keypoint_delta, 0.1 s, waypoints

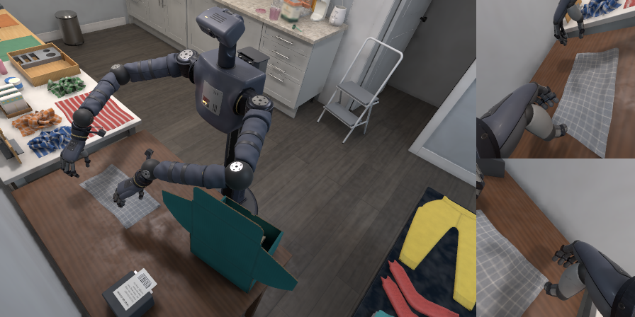R -557 949 802, 4 100 -2, -40 0 -92, 47, tips 15 16 124, 22 78 126, 4 78 125, -13 78 121, -28 80 109. L -319 950 678, 2 100 9, 99 -3 14, 48, tips 15 -15 125, 21 -78 126, 4 -78 126, -12 -78 122, -27 -80 109. Base. Camera 1057, 8 71 70, 99 -11 0

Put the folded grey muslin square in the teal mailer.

R504502498493500509510500493t500500500i500500500m500500500r500500500l500500500 L503500512505501492495500502t500500500i499499500m500500500r500500500l500500500 B500500500
